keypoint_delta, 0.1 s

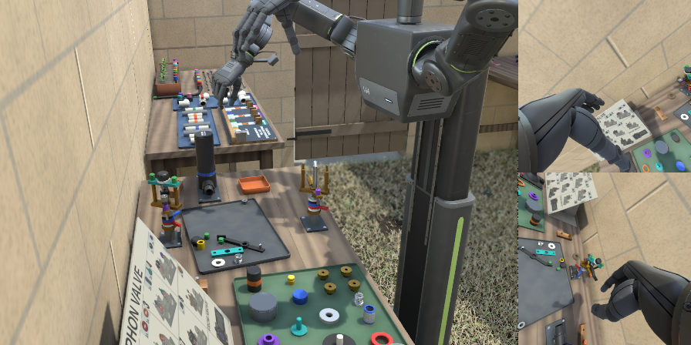R -97 343 1235, -17 97 15, -66 0 -75, 13, tips 13 21 105, 13 58 105, 5 36 62, -9 34 55, -18 33 50. L 11 133 793, 0 100 0, 96 0 29, 81, tips 13 10 103, 18 -89 104, 3 -90 105, -11 -90 102, -24 -88 86. Base. Camera 1522, -1 40 91, 100 3 0

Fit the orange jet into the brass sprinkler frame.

R485484512498499500500499499t500499500i500500500m500500500r500500500l500500500 L500500500500500500500500500 B500500500
